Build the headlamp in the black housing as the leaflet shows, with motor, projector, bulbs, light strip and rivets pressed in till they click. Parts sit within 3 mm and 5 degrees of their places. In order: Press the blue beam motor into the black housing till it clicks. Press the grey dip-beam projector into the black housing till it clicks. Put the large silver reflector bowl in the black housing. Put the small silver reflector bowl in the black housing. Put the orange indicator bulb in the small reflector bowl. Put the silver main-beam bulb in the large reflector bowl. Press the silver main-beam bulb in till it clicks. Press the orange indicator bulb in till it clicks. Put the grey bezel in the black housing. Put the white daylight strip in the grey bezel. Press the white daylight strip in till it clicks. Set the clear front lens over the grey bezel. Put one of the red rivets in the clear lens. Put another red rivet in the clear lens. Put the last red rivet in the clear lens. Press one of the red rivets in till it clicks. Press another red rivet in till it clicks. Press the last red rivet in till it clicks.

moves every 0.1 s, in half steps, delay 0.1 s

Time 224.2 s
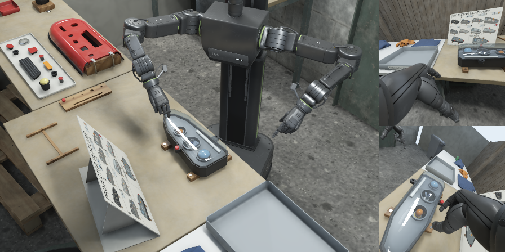C542 R469789590517599503541496409016t513519605i513560606m506536562r491534555l482532550e434750682 L579799575450584522541500591060t513511603i513413604m505463562r492467556l482468550e658767645

R385512563506536482500e455518580
R387514563505536485500e461520581
R387514563505538487500e468514577
R388516565504538491500
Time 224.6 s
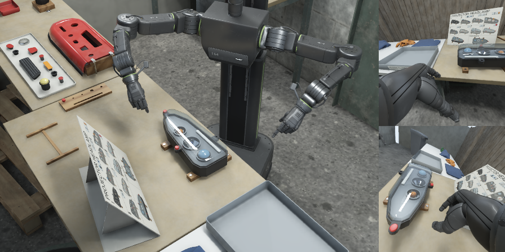C542 R448791601529596502519497402016t513519605i513560606m506536562r491534555l482532550e425754697 L579799575450584522541500591060t513511603i513413604m505463562r492467556l482468550e658766645

R389514564501540496500
R389514564500540500500
R391514564501540506500
R391516562505540511500e493500559
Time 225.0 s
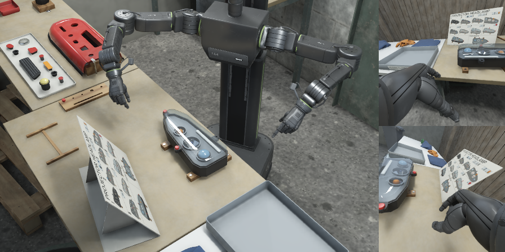C542 R428794612533594496494497400016t513519605i513560606m506536562r491534555l482532550e420756711 L579799575450584522541500591060t513511603i513413604m505463562r492467556l482468550e658766645

R393516561506538515500
R396518558506538519500
R400516558509538523500
R402518557512536524500
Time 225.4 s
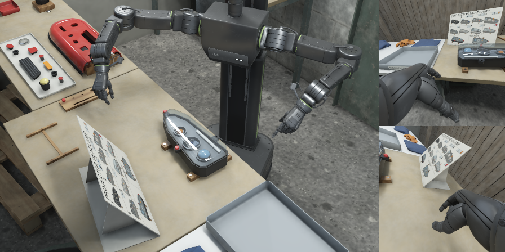C542 R408797622524597491470499405016t513519605i513560606m506536562r491534555l482532550e419757722 L579799575450584522541500591060t513511603i513413604m505463562r492467556l482468550e658767645

R404516555512534526500
R405518552514534526500e501494514
R405520552516534527500e501492506
R403522553518532527500e499498494
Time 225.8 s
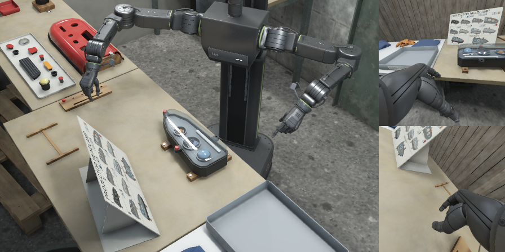C542 R390801632508600495450499413016t513519605i513560606m506536562r491534555l482532550e418758727 L579799575450584522541500591060t513511603i513413604m505463562r492467556l482468550e658767645

R401524553520532526500e500500490
R397528554522532524500
R397532554521530522500
R397536554519528518500
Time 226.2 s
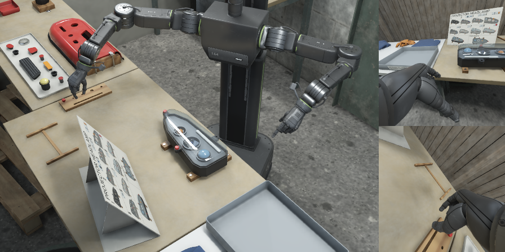C542 R371806642493600506434500425016t513519605i513560606m506536562r491534555l482532550e418757726 L579799575450584522541500591060t513511603i513413604m505463562r492467556l482468550e658766645

R405540550516526515500
R423540542511522512500
R445538529508516508500
R467530518505510505500
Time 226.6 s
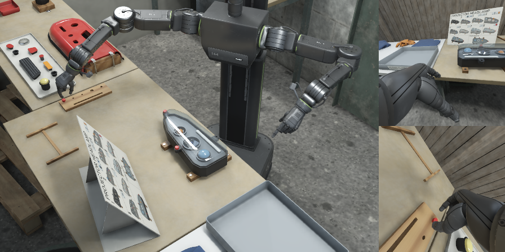C542 R354813651486597518422500437016t513519605i513560606m506536562r491534555l482532550e418760721 L579799575450584522541500591060t513511603i513413604m505463562r492467556l482468550e658766645

R483522508
R495514503500504502500
R500508502
hold
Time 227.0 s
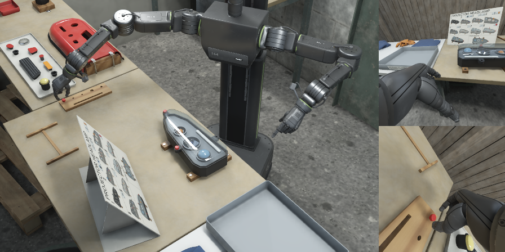C542 R349818653485597521419500441016t513519605i513560606m506536562r491534555l482532550e418761718 L579799575450584522541500591060t513511603i513413604m505463562r492467556l482468550e658766645

hold
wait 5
R502498500
hold
hold
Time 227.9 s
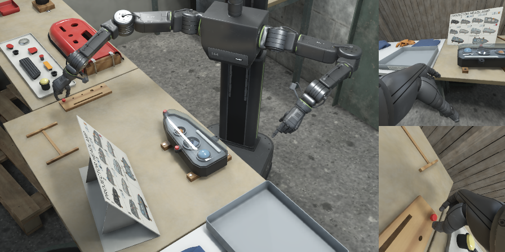C542 R349818653485597521419500442016t513519605i513560606m506536562r491534555l482532550e418762718 L579799575450584522541500591060t513511603i513413604m505463562r492467556l482468550e658766645

R502498502
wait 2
R501508504
R499516504500500498500
R499518504
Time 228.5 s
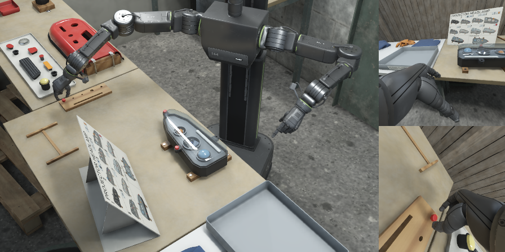C542 R349818653485597521419500442016t513519605i513560606m506536562r491534555l482532550e418762718 L579799575450584522541500591060t513511603i513413604m505463562r492467556l482468550e658766645

R500514502
R502510502
hold
hold
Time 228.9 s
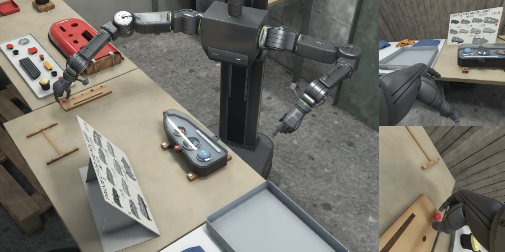C542 R349822653486597521419501442016t513519605i513560606m506536562r491534555l482532550e418763717 L579799575450584522541500591060t513511603i513413604m505463562r492467556l482468550e658766645

hold
Rt500506500i500493500
hold
Rt500506500i500493500
Rt500505500i500492500
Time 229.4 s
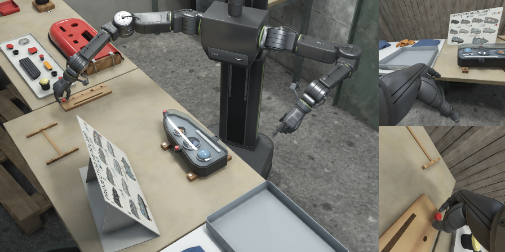C542 R349822653486597521419501442010t513523605i513555606m506536562r491534555l482532550e418763717 L579799575450584522541500591060t513511603i513413604m505463562r492467556l482468550e658766645

Rt500505500i501493500
Rt500505500
Rt500505498i501494497
Rt500509497i501490496m500500498r500500498l500500498
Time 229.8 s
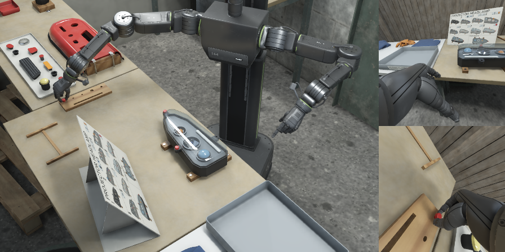C542 R349822653486597521419500442005t513526605i513551607m506536562r491534555l482532550e418763717 L579799575450584522541500591060t513511603i513413604m505463562r492467556l482468550e658766645

Rt501509497m500500497
Rt501507498i501494498r500500498l501500498
Rt501505499i501495499m500500497r500500498l501500498
Rr500500498
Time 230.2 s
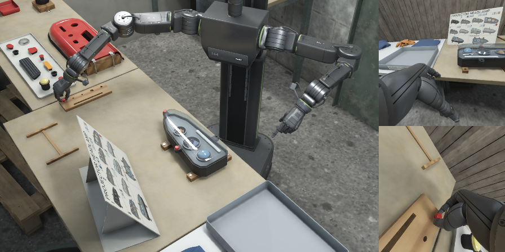C542 R349822653486597521419501442004t513526605i513550606m506536560r491534553l482532548e418763717 L579799575450584522541500591060t513511603i513413604m505463562r492467556l482468550e658766645

Rt501506498l500501499
Rr500501498l500501499
R500494502
R500482502
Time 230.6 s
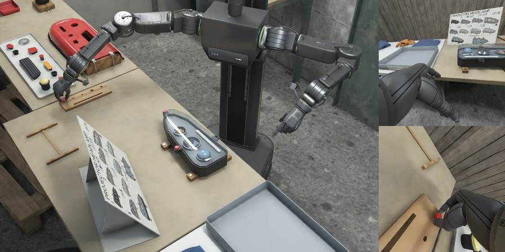C542 R349822653486597521419501442004t513526605i513550606m506536558r492534551l482533547e418763717 L579799575450584522541500591060t513511603i513413604m505463562r492467556l482468550e658766645

R506470501498498500500e499486504
R516462496500496500500e503480512
R534454488500492500500e500480516
R560448476500488500500e499480523
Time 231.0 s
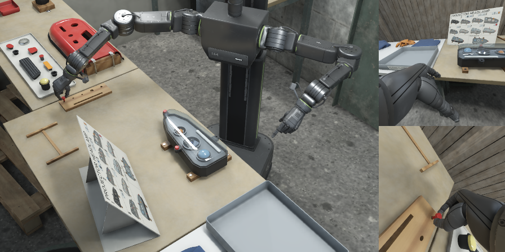C542 R350818653486597520419500441004t513526604i513550606m506536558r492535551l482534546e418761718 L579799575450584522541500591060t513511603i513413604m505463562r492467556l482468550e658766645

R584448464500482500500e499482525
R601450457500478500500e501482520
R609454455500476500500e502482516
R612456452500476500500i501493498m500501499
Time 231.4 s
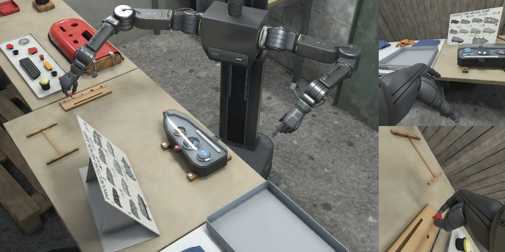C542 R363809647483597518426500433004t513526604i513550606m506536558r492535551l482534546e418758723 L579799575450584522541500591060t513511603i513413604m505463562r492467556l482468550e658766645

R612460452500474498500t501507498i501492497m500501498l500500499
R612462452500472498500t501508498i501491497r500500499l500501499
R614464451500472498500m500500498r500501498
R616466449500470500500l500501499e505476476
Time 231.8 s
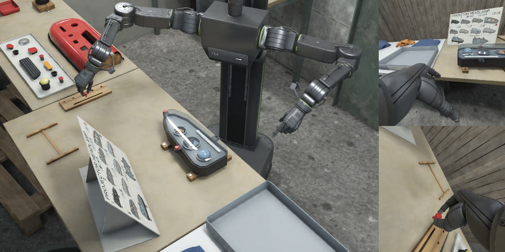C542 R382801638480597515437499422005t513526604i513549606m506537556r492535550l482534545e419755725 L579799575450584522541500591060t513511603i513413604m505463562r492467556l482468550e658766645

R616468449500470500500m500500498
R616468449500468498500l500500499
R614470451500468498500
R614472451502468498500
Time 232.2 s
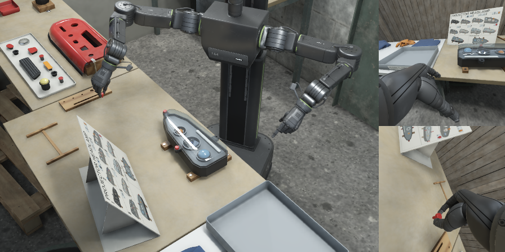C542 R403796629477597511453499412005t513526604i513549606m506537554r492536549l482535544e420751720 L579799575450584522541500591060t513511603i513413604m505463562r492467556l482468550e658766645

R614472451500468500500e512472454
R616472449500466500500e515470449
R614474450500466500500e518470445
R614476451500466498500t501507498i501493498e521474440
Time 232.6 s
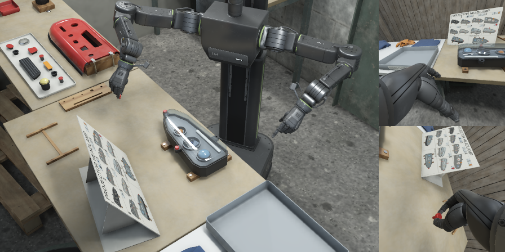C542 R423790620475597507471499404005t513526604i513549606m506537554r492536549l482534544e422746713 L579799575450584522541500591060t513511603i513413604m505463562r492467556l482468550e658766645

R614476451500466498500t501508498e524474441
R614478451500466498500t501509498i501492498e527476438
R614478451500468498500
R614480451500468500500
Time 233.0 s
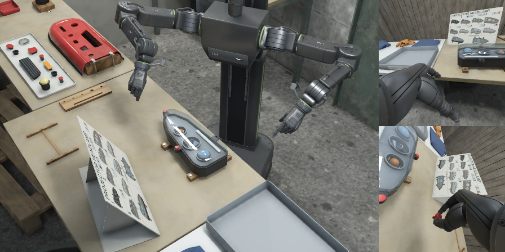C542 R444786610474597502492500400005t513526604i513550606m506537554r492536549l482534544e426741702 L579799575450584522541500591060t513511603i513413604m505463562r492467556l482468550e658766645

R614482451500468500500
R614484450498466498500t500507498e544484431
R614486450498468498500t501508498i502491497
R614488451498468498500
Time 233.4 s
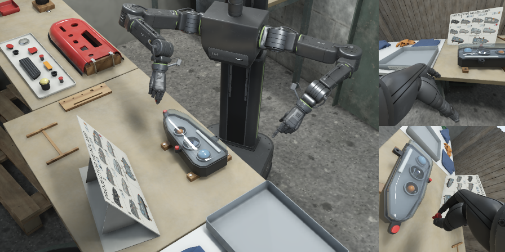C542 R465783601474597497513500401005t513527605i513550606m506537554r492536549l482534544e433738689 L579799575450584522541500591060t513511603i513413604m505463562r492467556l482468550e658766645

R614492451498470500500
R614496451500470500500i501492497e562500429
R614500450500472500500e566502432
R614506450498472498500e571506433
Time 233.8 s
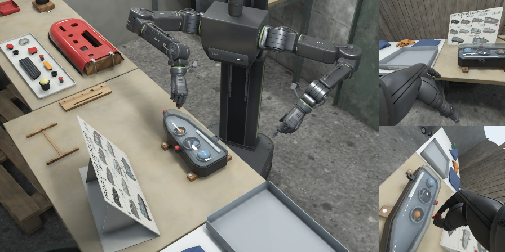C542 R486782591475597492531500405005t513526605i514550606m506537554r492536549l482534544e443737677 L579799575450584522541500591060t513511603i513413604m505463562r492467556l482468550e658766645

R612514452498474498500
R610524452498474498500
R601542457498476498500
R587562460498478500500
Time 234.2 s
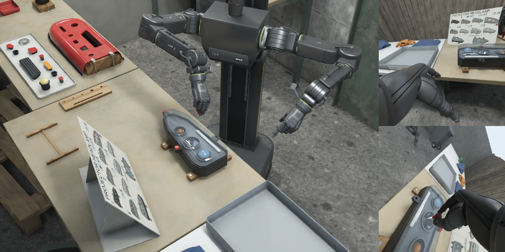C542 R507784582477597488547500412005t513526605i514550606m506537554r492536549l482534544e456739665 L579799575450584522541500591060t513511603i513413604m505463562r492467556l482468550e658766645

R565574471498482500500e548546460
R537574483498486498500e529542473
R515560494498490498500
R502542502
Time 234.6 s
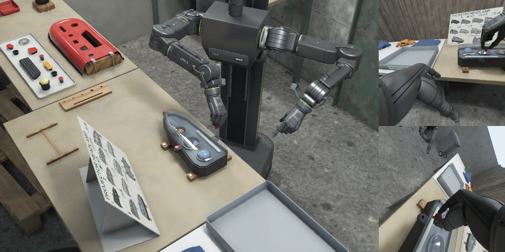C542 R520796576479597485557500418005t513526605i514550606m506537554r492536549l482534544e466747657 L579799575450584522541500591060t513511603i513413604m505463562r492467556l482468550e658766645

R498524502t500506498i500494498m500500501
R498514502t500505499i500495499r500499501l501500501
R498508502m500500502
hold
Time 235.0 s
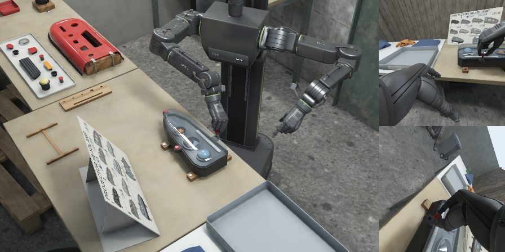C542 R521802575480597484559499419005t513526605i513550606m506537555r492536549l482534544e466750656 L579799575450584522541500591060t513511603i513413604m505463562r492467556l482468550e658766645

Ri501494498m499500502r500500501l500499501
hold
hold
hold
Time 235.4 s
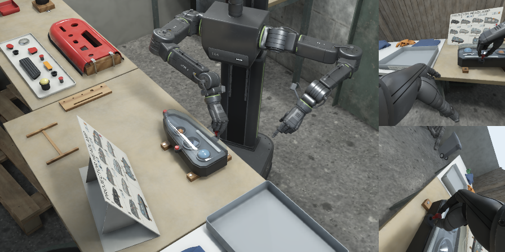C542 R521803575479597484559499419005t513526605i513550606m505537557r492535550l482534545e466750656 L579799575450584522541500591060t513511603i513413604m505463562r492467556l482468550e658766645

hold
hold
R497498505
R495498505
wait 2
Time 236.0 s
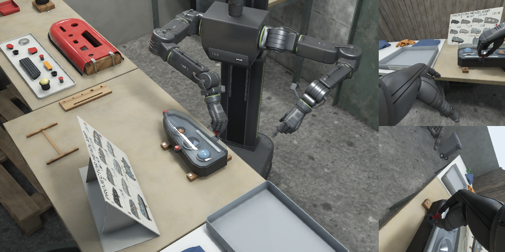C542 R521803576479597484559499419005t513526605i513550606m505537557r492535550l482533546e465750656 L579799575450584522541500591060t513511603i513413604m505463562r492467556l482468550e658766645

hold
R500502502496500501500
R501508504494500501500
R499508504
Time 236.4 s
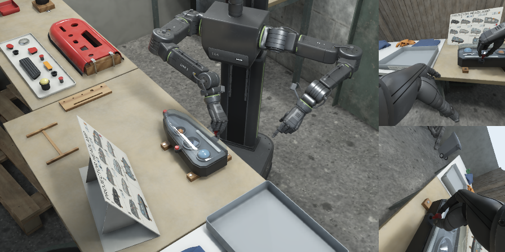C542 R520803576479596483559499419005t513526605i513550606m505537557r492535550l482533546e465750656 L579799575450584522541500591060t513511603i513413604m505463562r492467556l482468550e658766645

R498506502
R498506502
R498508502
R498510502
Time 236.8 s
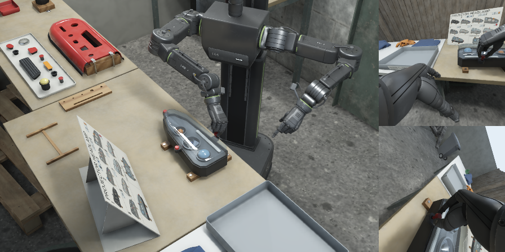C542 R520805575479596482559498419005t513526605i513550606m505537557r492535550l482533546e465751656 L579799575450584522541500591060t513511603i513413604m505463562r492467556l482468550e658766645

R499510504
R499510504t501506498i500495499
R499510504
hold
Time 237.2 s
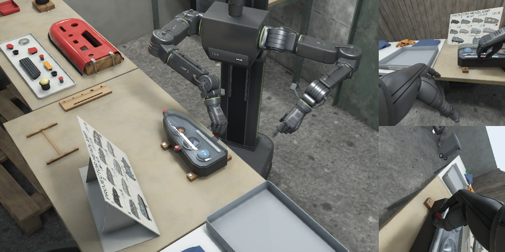C542 R520807576479596482559498419005t513526605i513550606m505537557r492535550l482533546e465752656 L579799575450584522541500591060t513511603i513413604m505463562r492467556l482468550e658766645

R498502502
hold
hold
Rt500502500i501497499
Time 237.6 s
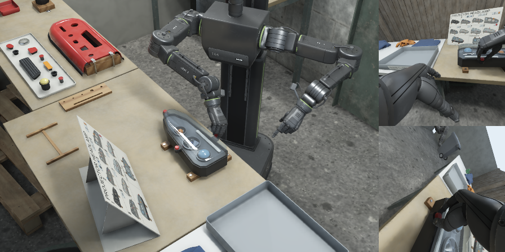C542 R520807576479596482559498419005t514527604i513551606m505537557r492535550l482533546e465752656 L579799575450584522541500591060t513511603i513413604m505463562r492467556l482468550e658766645

Rt499500500i500501500
Rt500499500
Rt500499500i499502500
Rt500498500i499502500
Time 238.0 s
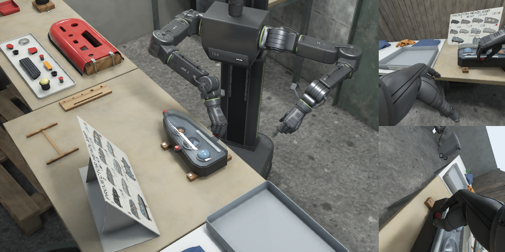C542 R520807576479596482559498419007t513525605i513552606m505537557r492535550l482533546e465752656 L579799575450584522541500591060t513511603i513413604m505463562r492467556l482468550e658766645

Rt500497500i499503500
Rt500493500i500508499m500500502r500500502l500500501
Rt500495500i500507499m500499503r500499503l500499503
Rt499498500i500504499m500499503r500499504
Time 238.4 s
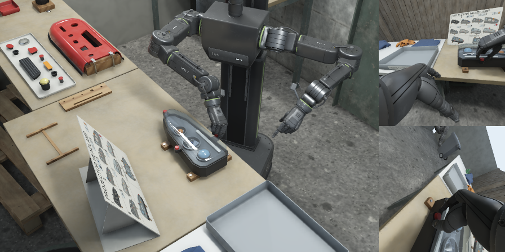C542 R520807576479596482559498419013t513521605i513556606m505537558r492535551l482533546e465752656 L579799575450584522541500591060t513511603i513413604m505463562r492467556l482468550e658766645

Rm500499503l500500503
R500488502m500500502
R500466502m500500502r500500501
R487448499499502496500r500500501
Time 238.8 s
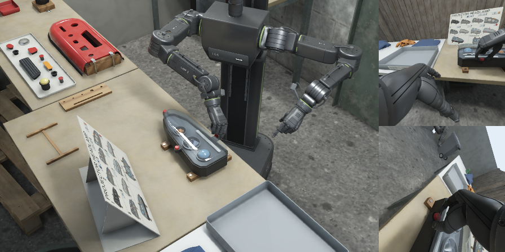C542 R520806575479596482559498419015t513520605i513559605m505536561r492534554l482533549e465752656 L579799575450584522541500591060t513511603i513413604m505463562r492467556l482468550e658766645

R468438493499506488500e482480512
R439442483499510478500
R412454473497514470500
R394470467496516464500
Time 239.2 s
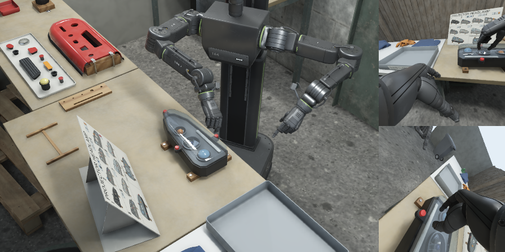C542 R514796573487597482555492417015t513520605i513559605m505536562r492534555l482533550e461749658 L579799575450584522541501591060t513511603i513413604m505463562r492467556l482468550e658766645

R385482463494518463500
R382492461492518465500
R387500462491518467500
R401508469490516474500
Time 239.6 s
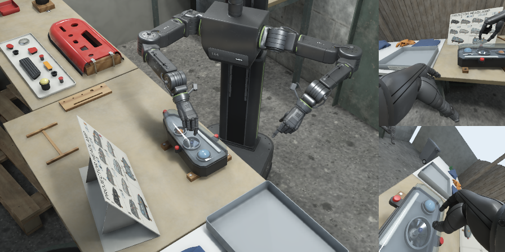C542 R494793566507598479543478412015t513520605i513559605m505536562r492534555l482533550e451756663 L579799575450584522541500591060t513511603i513413604m505463562r492467556l482468550e658766645

R421514477492514481500
R447516485493510487500e491522506
R470516493496506493500e498516500
R487512499
